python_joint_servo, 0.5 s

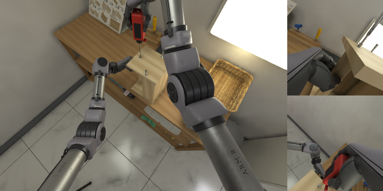R joints 82 -18 47 30 -106 -33, 654 22 1223, -11 3 -99, 38 93 -1, 35, tips 12 20 124, 22 69 125, 5 72 125, -13 74 122, -35 82 110. L joints 40 -3 62 63 -70 5, 660 19 955, -23 -88 -41, -97 26 -1, 9, tips 14 -36 123, 22 -59 125, 5 -61 125, -12 -63 123, -30 -56 110. Torso joints 463. Base. Head 0 66. Camera 220 0 1553, 41 0 -91, 0 -100 0
right.servo_j([1.428, -0.319, 0.827, 0.521, -1.858, -0.583])
right.gripper.move(0.035)
right.move_thumb(0.012, 0.020, 0.124)
right.move_index(0.022, 0.069, 0.125)
right.move_middle(0.005, 0.072, 0.125)
right.move_ring(-0.013, 0.074, 0.122)
right.move_little(-0.035, 0.082, 0.110)
left.servo_j([0.698, -0.049, 1.078, 1.094, -1.219, 0.092])
left.gripper.move(0.009)
left.move_thumb(0.014, -0.036, 0.123)
left.move_index(0.022, -0.059, 0.125)
left.move_middle(0.005, -0.061, 0.125)
left.move_ring(-0.012, -0.063, 0.123)
left.move_little(-0.030, -0.056, 0.110)
torso.move(0.463)
base.move(0.000, 0.000, 0.000)
head.move(0.000, 1.150)

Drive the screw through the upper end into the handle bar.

right.servo_j([1.393, -0.322, 0.861, 0.502, -1.853, -0.562])
right.gripper.move(0.021)
right.move_thumb(0.028, 0.068, 0.102)
right.move_index(0.021, 0.044, 0.116)
right.move_middle(0.005, 0.055, 0.119)
right.move_ring(-0.014, 0.066, 0.120)
right.move_little(-0.036, 0.082, 0.110)
left.servo_j([0.687, -0.055, 1.099, 1.073, -1.211, 0.116])
left.gripper.move(0.000)
left.move_thumb(0.025, -0.076, 0.101)
left.move_index(0.020, -0.036, 0.114)
left.move_middle(0.005, -0.039, 0.112)
left.move_ring(-0.011, -0.051, 0.118)
left.move_little(-0.030, -0.057, 0.110)
